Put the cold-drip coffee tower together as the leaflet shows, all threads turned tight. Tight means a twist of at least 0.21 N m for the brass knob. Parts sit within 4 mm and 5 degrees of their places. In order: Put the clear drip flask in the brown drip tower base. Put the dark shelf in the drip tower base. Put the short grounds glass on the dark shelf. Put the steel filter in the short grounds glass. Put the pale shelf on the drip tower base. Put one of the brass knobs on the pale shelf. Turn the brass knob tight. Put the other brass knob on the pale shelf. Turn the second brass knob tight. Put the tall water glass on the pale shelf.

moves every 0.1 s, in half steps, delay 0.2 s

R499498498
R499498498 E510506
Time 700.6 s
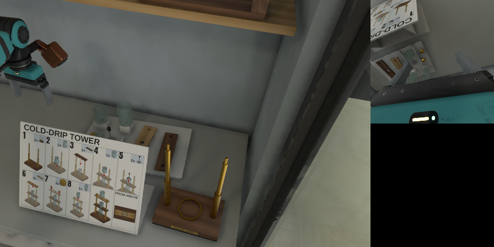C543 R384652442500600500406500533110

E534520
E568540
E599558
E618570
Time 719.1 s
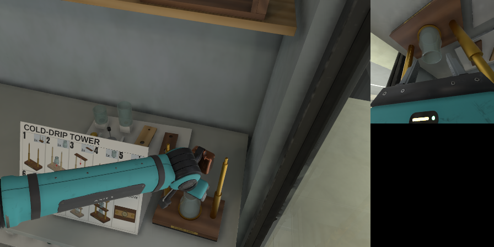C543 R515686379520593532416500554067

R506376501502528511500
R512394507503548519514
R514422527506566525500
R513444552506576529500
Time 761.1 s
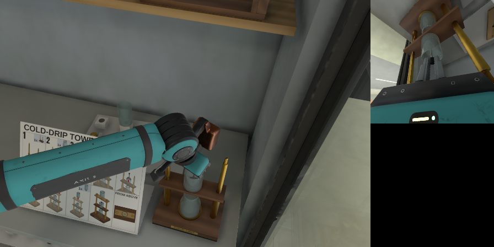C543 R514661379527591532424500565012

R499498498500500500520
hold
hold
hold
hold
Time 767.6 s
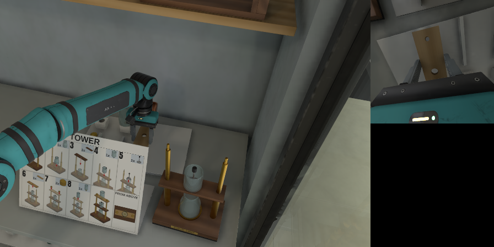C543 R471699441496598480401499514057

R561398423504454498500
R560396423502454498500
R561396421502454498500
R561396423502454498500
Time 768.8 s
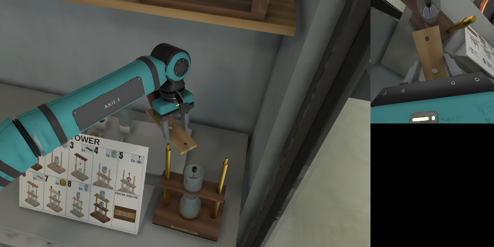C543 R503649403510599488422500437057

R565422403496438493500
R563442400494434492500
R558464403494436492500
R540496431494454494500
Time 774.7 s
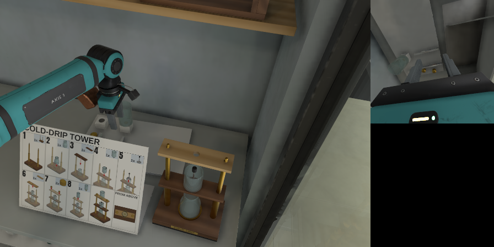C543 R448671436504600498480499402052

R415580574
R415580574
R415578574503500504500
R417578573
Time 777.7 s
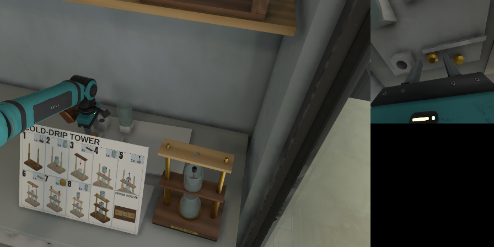C543 R417717464500600500481500402052

hold
hold
hold
R500498498500500500466
hold
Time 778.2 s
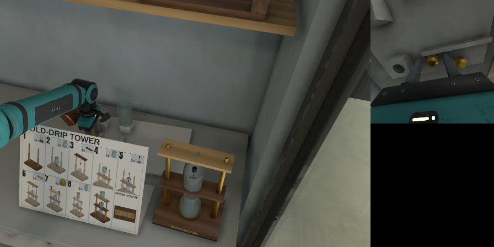C543 R417719464500600500481500402052

hold
hold
hold
hold
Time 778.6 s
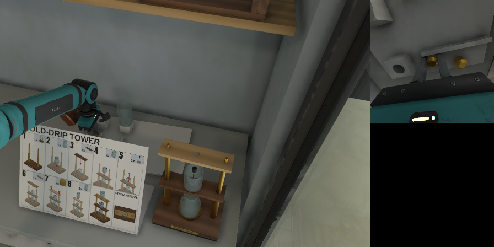C543 R417719464500600500481500402027

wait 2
R500478500
R502454498
R517428484
R539414468
R562410450500498500500
R578412438
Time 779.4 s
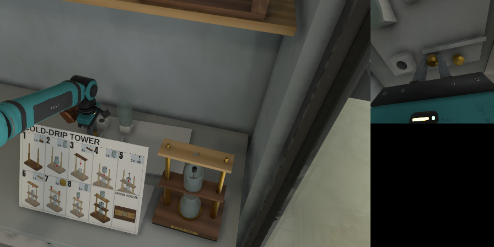C543 R418711463500600500481500402027

R585414431
R588414427
R588416427
R588414427500498498500
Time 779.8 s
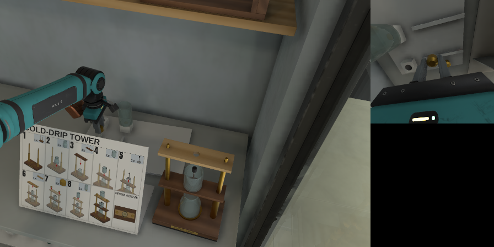C543 R431697453500600501482501402027

R588414427
R589414429
R589414428498498500500
R587416428
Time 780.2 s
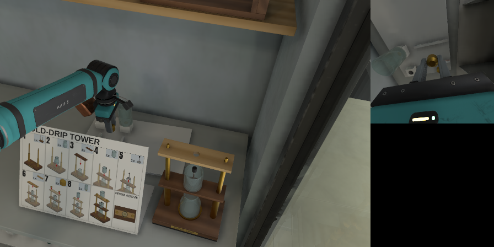C543 R446683441500600501483501401027

R587416428
R588416429500498498500
R590416429
R588416427500498498500
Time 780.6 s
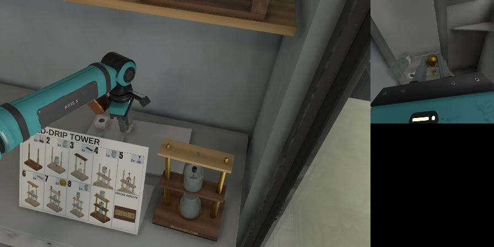C543 R461669430499600500484500401027

R588416428
R588416428498498498500
R588416428498496498500
R588416428
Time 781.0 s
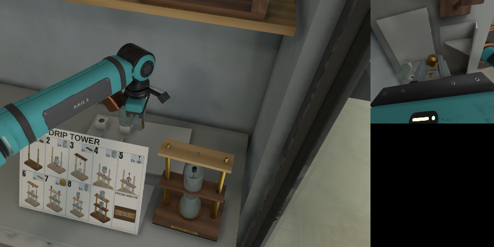C543 R476655418500600501485501401027

R590422425500496500500
R593430423500496500500
R599442421
R601450417
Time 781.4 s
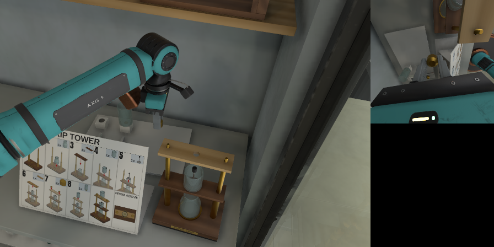C543 R491642406499600500487500401027

R603460415500498498500
R605466415
R607472415
R608478416
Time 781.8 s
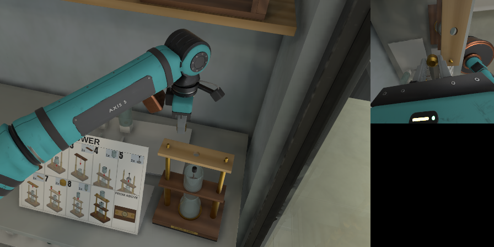C543 R508634392499600501489501401027

R606488416
R596498423
R568516444
R537528468
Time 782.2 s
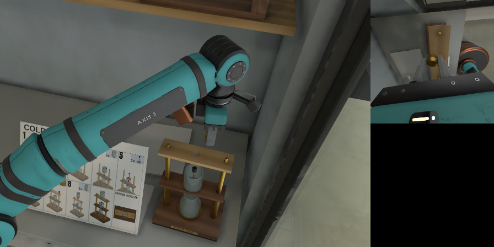C543 R527631378500600501489501401027

R511526487
R499516494
hold
hold
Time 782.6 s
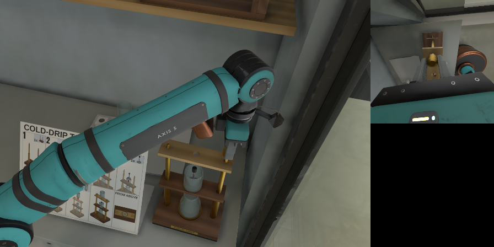C543 R534636373500600500489500401027

hold
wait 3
R494496499
hold
hold
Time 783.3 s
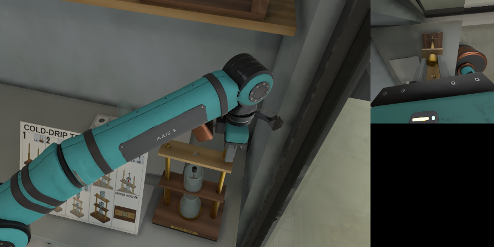C543 R534637373500600500489500401027

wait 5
R498502500
R498508500
R498512500
R496514498
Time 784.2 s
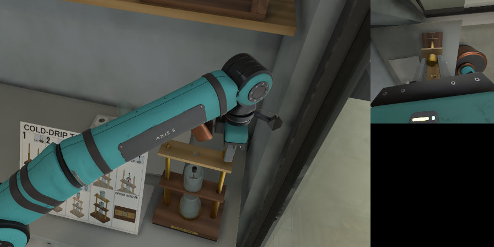C543 R534637373500600500489500401027

R496512498
R496512498
R498508498
hold
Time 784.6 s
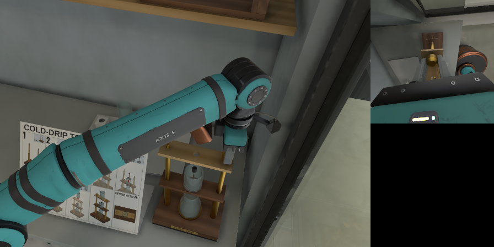C543 R533640373500600500489500401027

hold
R498498498500542500500
R498498498500586500500
R498498498500620500500
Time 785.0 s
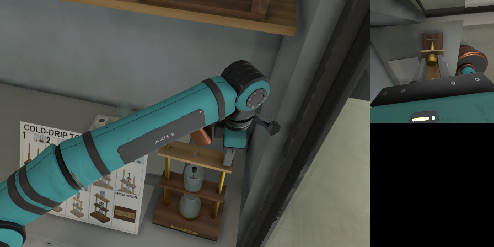C543 R534641373500600500488500401027

R497498499500630500500
R497498499500632500500
R497498500500634500500
R497498500500634500500
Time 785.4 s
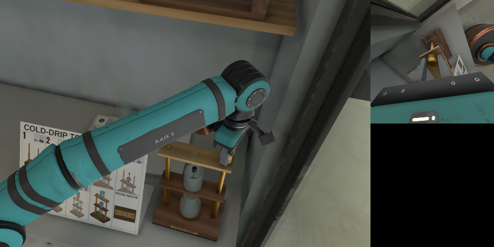C543 R534641373500600500430500429027

R497498501500634500500
R498498499500634500500
R498498500500634500500
R498498500500634500500
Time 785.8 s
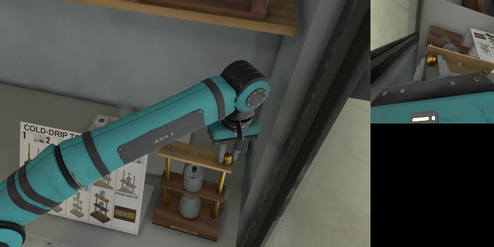C543 R533641373500600500400500498027

R498498501500618500500
R497498499500544500500
R497498500500460500510
R497498500500396500500
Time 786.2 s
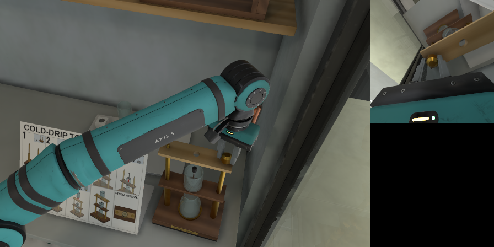C543 R533641373500600500424500565027

R497498500500370500500
R497496499502362499500
R498496499502360499500
R498496498500360500500
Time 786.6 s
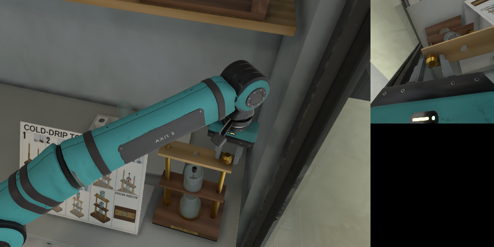C543 R533641373500600499402500517037

R498496498500360500500
R496496499500360500500
R497496498500360500500
R497498497500360500500
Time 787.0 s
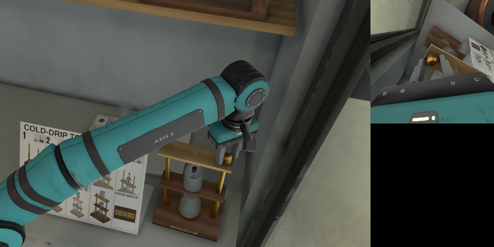C543 R534641373500600500420500440037

R497498500500368500500
R497498499498406501500
R498496498498448500500
hold
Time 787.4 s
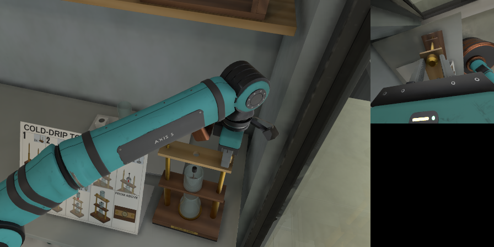C543 R533641373500600501486501401037

R498496498500496500481
hold
hold
hold
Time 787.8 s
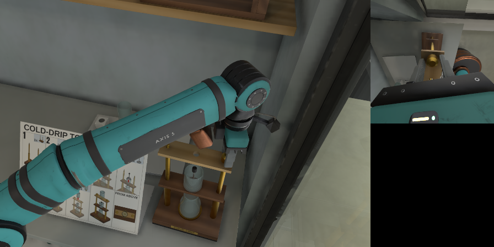C543 R534641373500600500500500400027

hold
hold
R496498500500546500500
R496498500500590500500
R496498500500626500500
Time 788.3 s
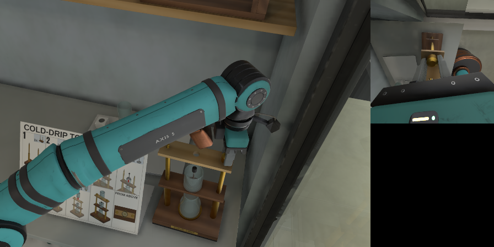C543 R534641373500600500495500400027

R498498498500636500500
R497498499500638500500
R497498499500638500500
R497498500500640500500
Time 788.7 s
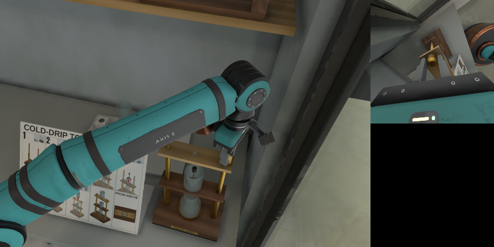C543 R534641373500600500428500431027

R497498501500640500500
R498498499500640500500
R498498500500640500500
R498498500500640500500
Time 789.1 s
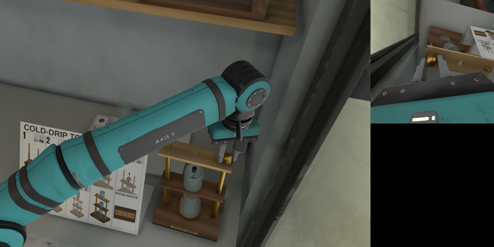C543 R533641373500600500400500504027

R498498500500624498500
R498498501499550498500
R498498501502462499510
R497498500502398499500
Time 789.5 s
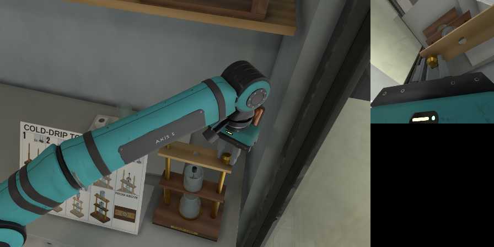C543 R533641373499600500425500566027

R497498500502368499500
R496496497499362498500
R497496497500360500500
R498496498500360500500
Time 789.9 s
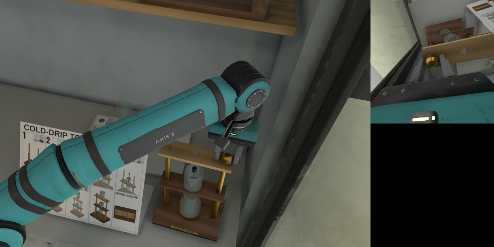C543 R533641373500600500400500507037

R498496498500360500500
R498496499500360500500
R497496498500360500500
R497498500500360500500
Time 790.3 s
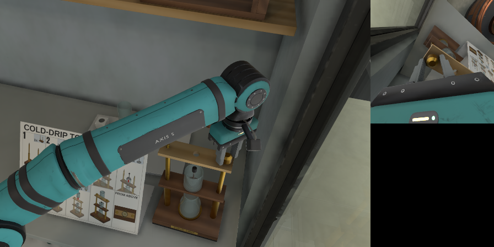C543 R533641373500600500426500432037

R497498500500368500500
R497496499500406500500
R498496498500450500500
R498496498500482500500
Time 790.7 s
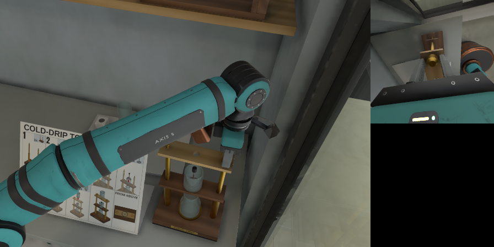C543 R533641373500600500492500400037

R498496498500496500481
hold
hold
hold
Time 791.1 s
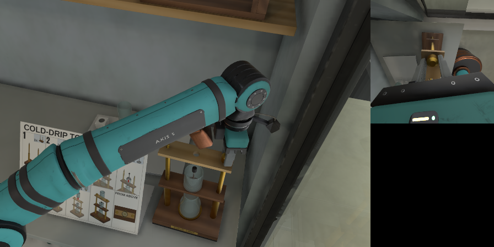C543 R534641373500600500500500400027

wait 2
R496498498500546500500
R496498498500590500500
R496498498500624500500
R496498499500636500500
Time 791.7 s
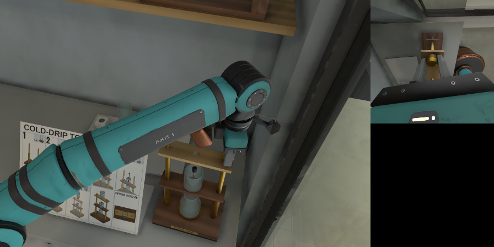C543 R534641373500600500479500402027

R497498499500638500500
R497498499500640500500
R497498500500640500500
R497498501500640500500
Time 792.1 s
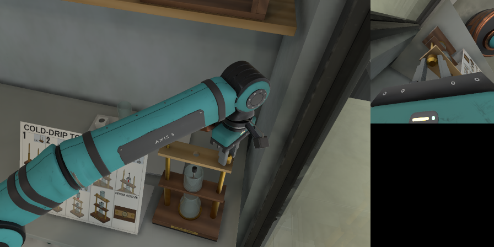C543 R534641373500600500416500446027

R498498499500640500500
R498498500500640500500
R498498500500640500500
R498498500500624500500
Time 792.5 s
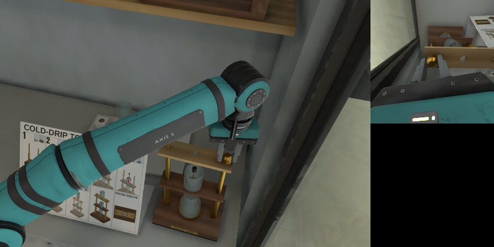C543 R533641373500600500403500525027

R498498501500550500500
R498498501500462500510
R497498500502396499500
R497498500502368499500
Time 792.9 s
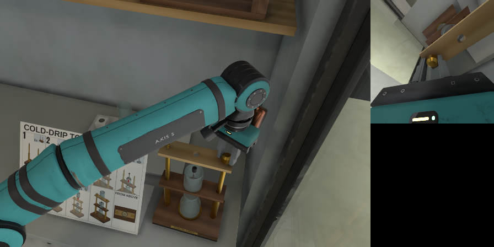C543 R533641373500600500420500560028

R496496497502362499500
R497494497500360500500
R498496498500360500500
R498496500500360500500
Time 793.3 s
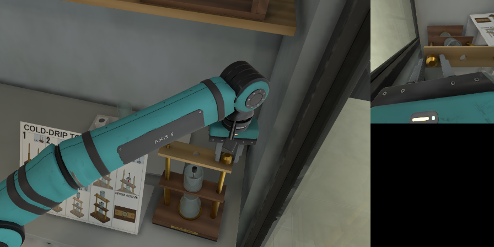C543 R533641373500600500401500487037

R498498499500360500500
R498498499500360500500
R499498499500360500500
R496496498500368500500
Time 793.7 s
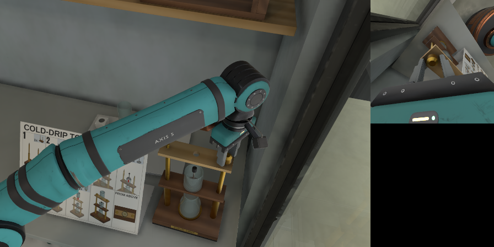C543 R534641373500600500442500419037

R497496497500406500500
hold
R498496498500482500500
R498498500500496500481
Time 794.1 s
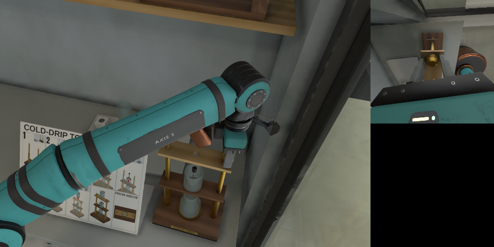C543 R533641373500600500498500400037

hold
hold
hold
hold
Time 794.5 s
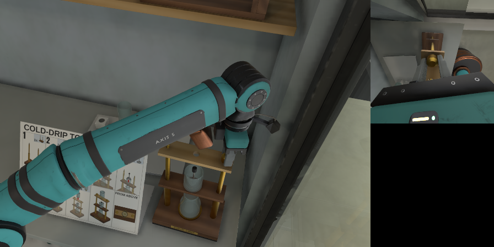C543 R534641373500600500500500400027

hold
R496496498500546500500
R496498498500590500500
R496498498500626500500
R496498499500636500500
R497498499500638500500
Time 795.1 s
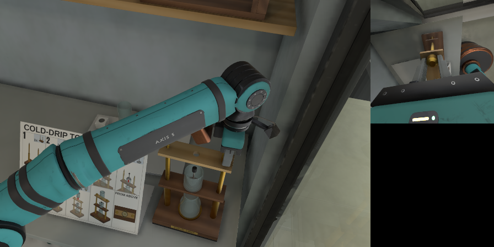C543 R534641373500600500461500408027

R497498499500638500500
R497498500500640500500
R497498501500640500500
R497498501500640500500
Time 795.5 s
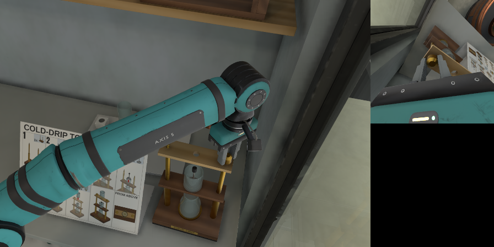C543 R534641373500600500407500464027

R498498500500640500500
R498498500500640500500
R498498500500624500500
R498498501500550500500
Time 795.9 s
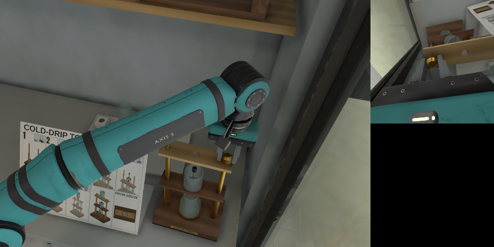C543 R533641373500600500410500544027

R498498501502462499510
R498498501502398499500
R498498501502368499500
R498498501500360500500
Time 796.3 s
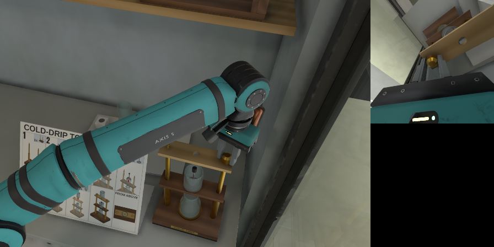C543 R533641373500600500411500546027

R498498499500358500500
R498496496500358500500
R496494497502360500500
R496496499500360500500
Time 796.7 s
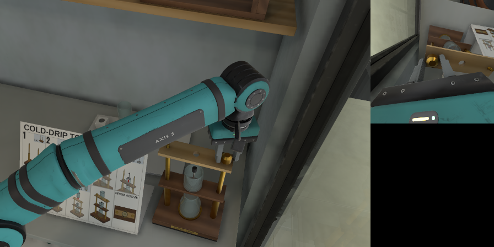C543 R534642373500600500406500467037

R498496499500360500500
R499496499500360500500
R497496500500368500500
R497498499500406500500
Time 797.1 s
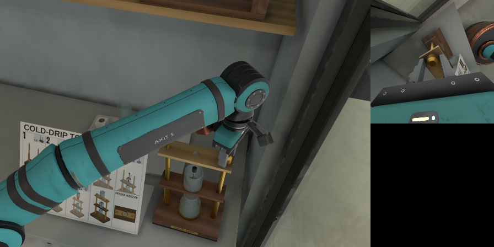C543 R534641373500600500459500409037

R496498499500448500500
hold
R498496498500496500481
hold
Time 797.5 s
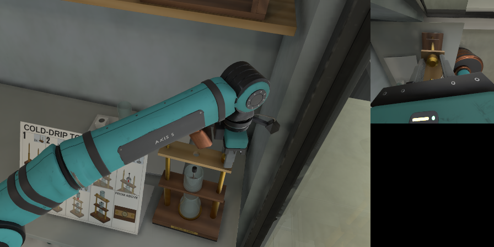C543 R533641373500600500500500400037

hold
hold
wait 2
R498496498500546500500
R498496498500590500500
